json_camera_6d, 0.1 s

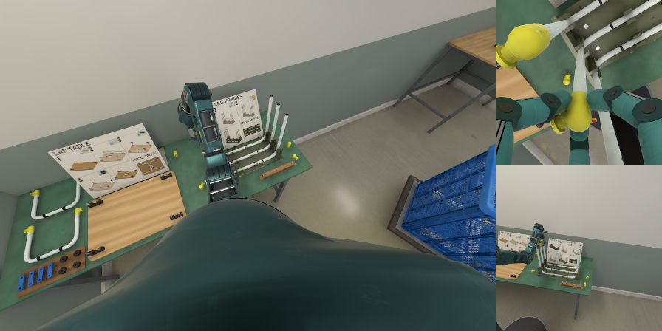R -212 -133 714, -1 49 87, 82 51 -28, 15, tips 0 -17 151, 14 8 151, -13 7 152. Base. Camera 899, 0 -49 -87
{"arm": {"position": [-0.212, -0.133, 0.714], "rotation": [0.576, -0.709, 0.406, 0.817, 0.506, -0.276], "gripper": 0.015, "thumb": [0.000, -0.017, 0.151], "index": [0.014, 0.008, 0.151], "middle": [-0.013, 0.007, 0.152]}, "base": [0.000, 0.000, 0.000]}

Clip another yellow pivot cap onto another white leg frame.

{"arm": {"position": [-0.211, -0.134, 0.714], "rotation": [0.577, -0.707, 0.410, 0.817, 0.502, -0.285], "gripper": 0.015, "thumb": [0.000, -0.018, 0.151], "index": [0.015, 0.008, 0.152], "middle": [-0.014, 0.007, 0.152]}, "base": [0.000, 0.000, 0.000]}
